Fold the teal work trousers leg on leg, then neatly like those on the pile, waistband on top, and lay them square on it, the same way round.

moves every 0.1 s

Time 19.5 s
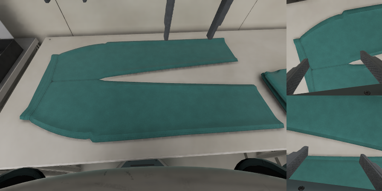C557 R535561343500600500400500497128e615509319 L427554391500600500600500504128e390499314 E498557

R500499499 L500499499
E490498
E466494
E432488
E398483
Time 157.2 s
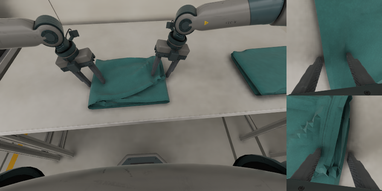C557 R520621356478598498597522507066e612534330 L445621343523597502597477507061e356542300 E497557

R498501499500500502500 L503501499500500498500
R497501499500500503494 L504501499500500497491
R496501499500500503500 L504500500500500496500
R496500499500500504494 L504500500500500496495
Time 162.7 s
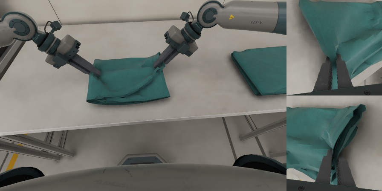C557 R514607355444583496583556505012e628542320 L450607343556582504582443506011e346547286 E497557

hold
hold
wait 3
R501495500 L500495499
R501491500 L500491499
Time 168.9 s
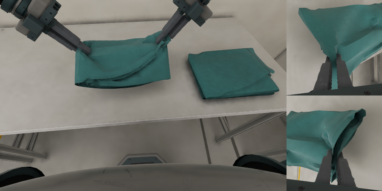C557 R515577356443582495582557507012e623529318 L450577342557582505582443507011e343536285 E497557

B502424500
B502422500
B503422500
B503422500
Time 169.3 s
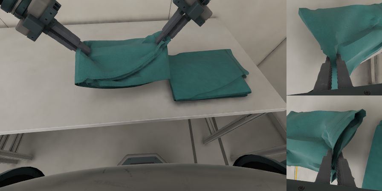C557 R515577356443582495582557507012e623529318 L450577342557582505582443507011e343536285 E497557

B502423500
B502424500
B502426500
B502429500
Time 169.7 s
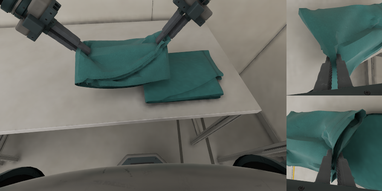C557 R515577356443582495582557507012e623529318 L450577342557582505582443507011e343536285 E497557

B502432500
B502435500
B502439500
B502443500
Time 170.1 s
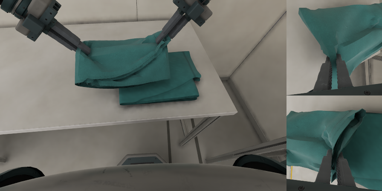C557 R515577356443582495582557507012e624529318 L450577342557582505582443507011e344536285 E497557

B502449500
B501454500
B501460500
B501466500
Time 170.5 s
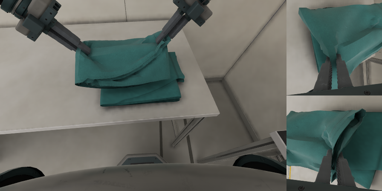C557 R515577356443582495582557507012e625529319 L450577342557582505582443507011e345536285 E497557

B501473500
B501479500
B500485500
B500492500
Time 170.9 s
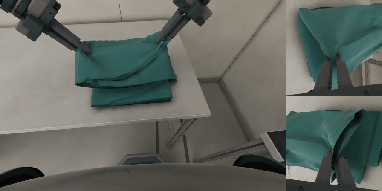C557 R515577356443582495582557507012e626529319 L450577342557582505582443507011e346536285 E497557

hold
hold
hold
hold
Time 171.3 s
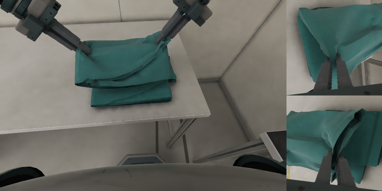C557 R515577356443582495582557507012e627529319 L450577342557582505582443507011e347536285 E497557

hold
hold
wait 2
R500501499500500500500 L500501499500500500500
R500503499 L500502499
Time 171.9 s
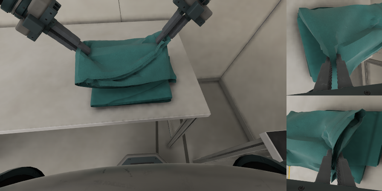C557 R515577356443582495582557507012e627529319 L450577342557582505582443507011e347536285 E497557

R501505499 L500505498
R501508499 L500507498
R502511499 L500511497
R502513499 L500513497
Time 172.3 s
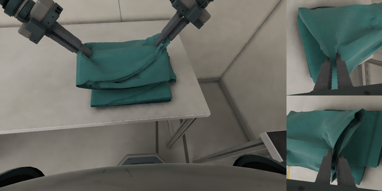C557 R514579356443582495582557507012e627530319 L450579342557582505582443507011e347537285 E497557

R502515499 L500515498
R501516499 L500516498500499500500
R501517499500499500500 L500517498
R501517499 L499517498
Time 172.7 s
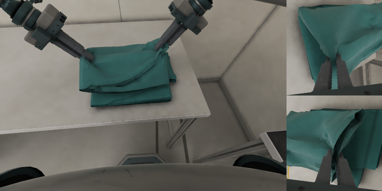C557 R514585356443582494582557507012e627533319 L450585342557582505582443508011e346539285 E497557

R502517499 L500517499
R502517499 L501517499
R503517499 L502517499
R504517499 L503517499
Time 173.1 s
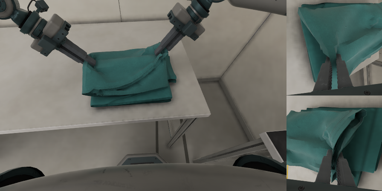C557 R515591356443582494582557508012e628537320 L450591342557582505582443508011e346542285 E497557

R505517499 L503517499
R505517499 L504517499
R505518499 L504517499e502505504
R505517499 L505517499e503503505
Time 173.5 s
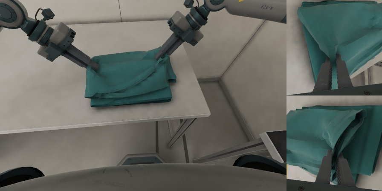C557 R516597357443582494582557508012e629540319 L452597342557582505582443508011e346544286 E497557

R504518499e501507500 L505517499
R504517499 L505517499
R504516499 L505516499
R504516499 L504516499
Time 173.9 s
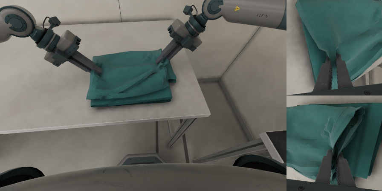C557 R517603357443582494582557508012e629542319 L453603342557582505582443508011e347545287 E497557

R503514499 L504513500
R503511499 L504511499
R502508499 L503509499
R502506499 L503507499
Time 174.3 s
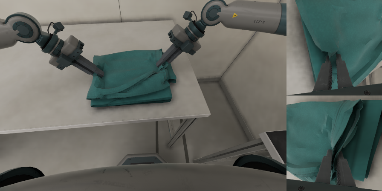C557 R518607357443582494582557508012e630544319 L454607342557582506582443508011e347547288 E497557

R501504499 L502505499
hold
hold
hold
R501501499499500499500 L501500499498500500500
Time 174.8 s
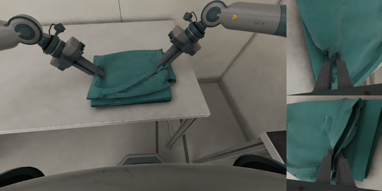C557 R518608357443582494581557508012e630545319 L454608343557582506581442508011e348548288 E497557

R501499499497500499500 L502499499496500500500
R501497499494500499500 L502497499493500500500
R502494499491500498500 L502495499491500500500
R502492500488500498500 L503492498488500499500
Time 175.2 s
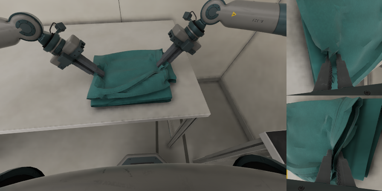C557 R518607357443582490582557505012e629545320 L454607343557582501581443511011e349547290 E497557

R503490499487500498500 L503490498487500499500
R503489499486500498500 L503489498486500498500
R503489499486500499500 L503489499486500498500
R503489499485500499500 L503490499485500498500
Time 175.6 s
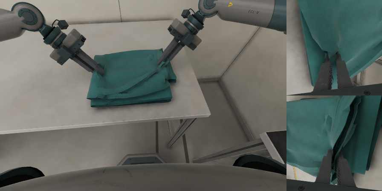C557 R519604357445581477583555496012e625544323 L455604342559580489580444520011e351547294 E497557

R503490499485500499500 L502490499485500498500
R503491499485500498500 L502491499485500498500
R504492499486500498500 L502492499486500499500
R504494499486500498500 L502493499486500499500
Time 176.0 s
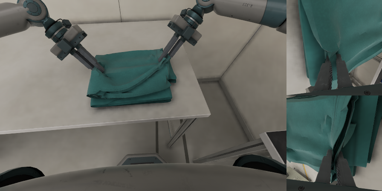C557 R520601357446576464584553487012e621545326 L456601342560576476579447529011e355547298 E497557

R504495499486500498500 L503494499486500499500
R503496499487500499500 L502496499486500498500
R503496499488500499500 L502497499487500498500
R503497499490500499500 L501498499490500499500
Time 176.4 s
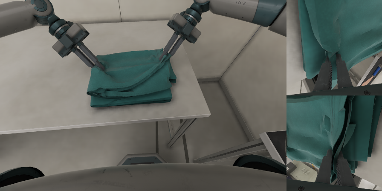C557 R520600357447571453585549479012e617547328 L456600342561570464578450537011e358549303 E497557

R502498499492500499500 L501498498493500499500
L501499498496500500500
hold
L500499499
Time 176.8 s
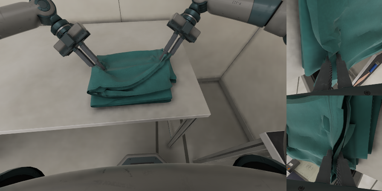C557 R521600357448568448585547476012e615548330 L457600342562568460578452540011e360550304 E497557

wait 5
R501499500 L500498500
R501499502501500500500 L500499501501500500500
R501499506502500500500 L500499503502500500500
R500499509504500500500 L500500505503500500500
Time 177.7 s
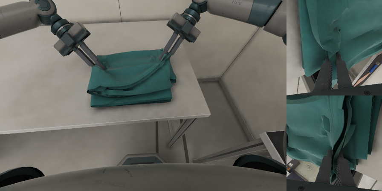C557 R521600357448568449585547476012e615548330 L457600343562568460578452540011e360550304 E497557

R500500511504500500500 L500500506504500501500
R499501512505500500500 L500501507505500501500
R500502512505500500500 L500502507505500501500
R500502513505500501500 L501503507505500500500
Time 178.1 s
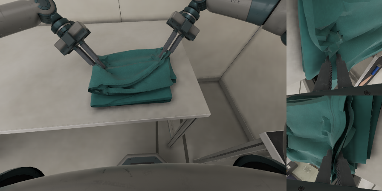C557 R520601361448571452585548479012e613547331 L457600345561570464579451537011e360550305 E497557

R500502512505500501500e496503502 L500504507504500500500e503498503
R499503512505500501500e494497503 L500504507504500501500
R499504512505500500500e494497503 L500505507504500501500
R500505512504501500500 L500505507505500501500
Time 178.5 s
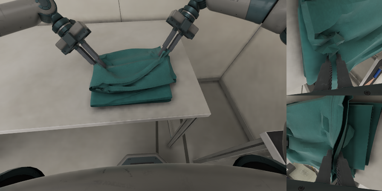C557 R520601365447572456584550482012e612546331 L457601348561572467579449535011e360548305 E497557

R500504510504501500500 L500504506
R500504507 L500504505503499500500
hold
R500500502
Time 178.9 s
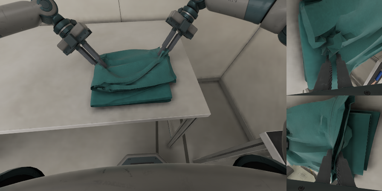C557 R520603368447574458584551483012e611547332 L457603350561573470579448533011e360549305 E497557

hold
hold
hold
R501499498 L500500498
R501499496 L500500497
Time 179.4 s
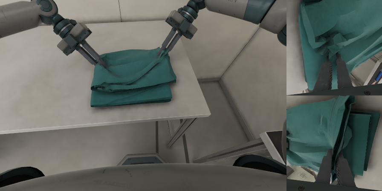C557 R520603369447574459584551483012e611547332 L457603350561573470579448533011e360549305 E497557

R502499493499500500500 L500500495499500501500
R502499490 L500499493
R502499487498500500500 L501499491498500500500
R502499485 L501499490
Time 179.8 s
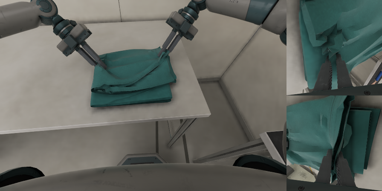C557 R520603366447574458584551483012e613547331 L457604348561573469579449534011e360549304 E497557

R502499483498500500500 L501499488498500500500
R502499482498500499500 L501499487498500500500
R502499481 L501499487
R502499482498500500500 L501500487498500499500
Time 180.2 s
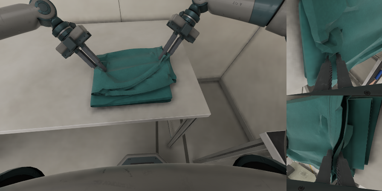C557 R521603361447573457585550482012e616547329 L457604344561573468579449535011e358549303 E497557

R502499483 L501500488
R501499485498500500500 L501500489
R501499486 L501499490499501500500
R501500488 L501499491
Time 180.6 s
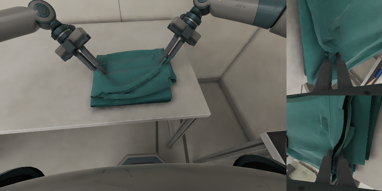C557 R521603356447573456585550481012e619547327 L457604341561572467579449535011e357550301 E497557

R502500490 L500499493
R501500492 L500500494499500500500
R501500494
hold
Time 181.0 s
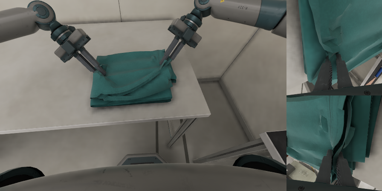C557 R521603354447573456585550481012e620547326 L457604340561572467579449535011e357550301 E497557

R501500497501499500500 L500500498502500500500
R500500498504499501500 L500500498504500501500
R500501498507500501500 L500501498507500501500
R500501499510500501500 L500501499510500501500
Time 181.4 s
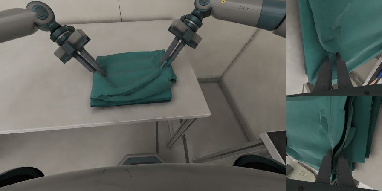C557 R521604353447574458584551483012e621547326 L457604339561573469579449533011e356550300 E497557

R500501499512500501500 L500501499512500501500
R500502500515500502500 L500502501515500502500
R500502501517500502500 L500502501517500502500e491493488
R500503502518500502500 L500503502518500502500
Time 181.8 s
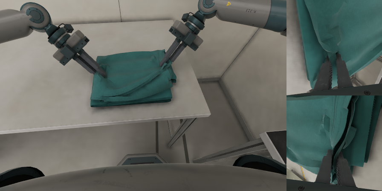C557 R521605354446579470584554491012e626546322 L457605340559578481580445525011e353549296 E497557

R500503502518500502500 L500502502518500502500
R499503503517500502500 L499503502517500502500
R499502503515500502500 L499502502515500502500
R500502503513500502500 L500502502513500501500
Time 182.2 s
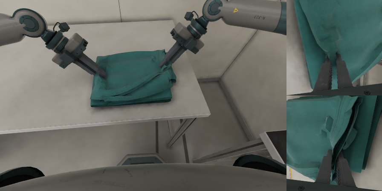C557 R521606355444582486582557502012e630545319 L457606341558582497581443514011e350547292 E497557

R500501502510500501500 L500501502510500501500
R500501502508500501500 L500501501507500501500
R500500501
Re501497499 L500500500502500500500
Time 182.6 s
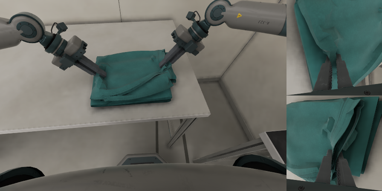C557 R521607356443582494582557508012e632545317 L457607341557582504582443508011e349547290 E497557

hold
hold
hold
hold
hold
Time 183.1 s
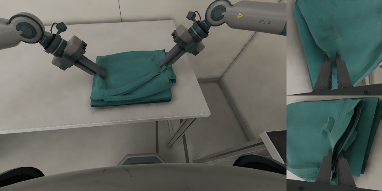C557 R521606356443582494582557508012e632544317 L457606342557582505581443508011e348547290 E497557

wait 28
R500496500 L500496499
R500492500 L500492499
R501484499 L500485499
R501478499 L500479498
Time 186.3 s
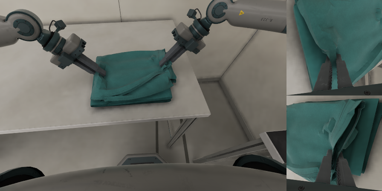C557 R521604355443582494582557508012e632543316 L457604341557582505581443508011e348547290 E497557

R501474498 L500474498
R501472498 L500472498501500500500e500486499
R501472498 L499471498
R502471498 L499471498
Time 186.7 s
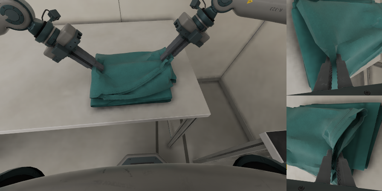C557 R521595355443582494582557508012e633539316 L457595341557582506582443508011e348543289 E497557

R502471498 L499471497
R502471498 L499471498
R502471499 L499471498
R502472499 L499472498
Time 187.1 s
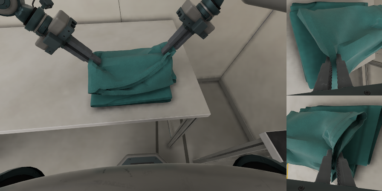C557 R521586355443582494582557508012e633536315 L457586341557582506581442508011e348539289 E497557

R501477499 L499477498
R501482499 L499483498
R501489499 L499489498
hold
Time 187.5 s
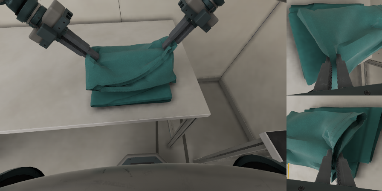C557 R521581355443582494582557508012e632533315 L456581340557582505581442508011e349537289 E497557

hold
hold
hold
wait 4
B496500500
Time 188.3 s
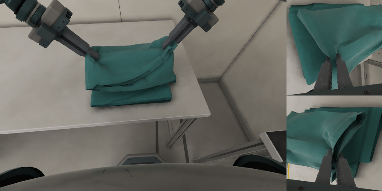C557 R521581355443582494582557508012e632533315 L457581340557582505581442508011e349537288 E497557

B483500500
B468499500
B458499500
B458499500
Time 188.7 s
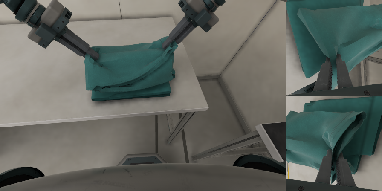C558 R521581354443582494582557508012e633533314 L457581339557582505581442508011e349536287 E497557

B468500500
hold
hold
hold
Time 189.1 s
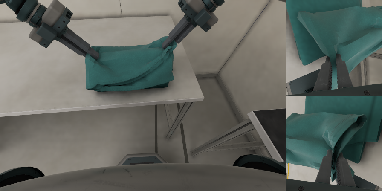C557 R521581356443582494582557508012e632533317 L456581341557582506581442508011e349537290 E497557

hold
hold
hold
hold
